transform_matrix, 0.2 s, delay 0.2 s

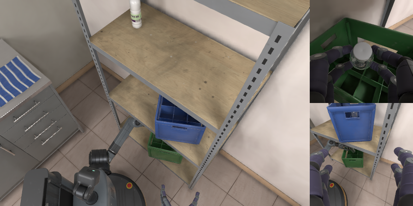R 495 -48 905, 30 84 -46, 94 -34 -1, 151, tips 22 -87 176, 22 87 176, -22 87 176, -22 -87 176. L 526 582 398, 85 3 -52, 5 -100 1, 39, tips 23 30 175, 22 -29 174, -22 -29 175, -22 30 175. Camera 364 -232 2132, 6 51 -86, 99 -14 -2
right matrix: 0.161 0.941 0.298 0.495 0.433 -0.339 0.836 -0.048 0.887 -0.006 -0.462 0.905; gripper: 0.151; thumb: 0.022 -0.087 0.176; index: 0.022 0.087 0.176; middle: -0.022 0.087 0.176; ring: -0.022 -0.087 0.176
left matrix: 0.523 0.047 0.851 0.526 0.035 -0.999 0.034 0.582 0.852 0.012 -0.524 0.398; gripper: 0.039; thumb: 0.023 0.030 0.175; index: 0.022 -0.029 0.174; middle: -0.022 -0.029 0.175; ring: -0.022 0.030 0.175

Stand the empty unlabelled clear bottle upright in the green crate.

right matrix: 0.161 0.941 0.298 0.495 0.432 -0.338 0.836 -0.048 0.887 -0.006 -0.461 0.905
left matrix: 0.642 0.199 0.741 0.566 0.130 -0.980 0.151 0.594 0.756 0.000 -0.655 0.361; gripper: 0.025; thumb: 0.022 0.022 0.173; index: 0.021 -0.020 0.172; middle: -0.023 -0.018 0.172; ring: -0.023 0.018 0.172
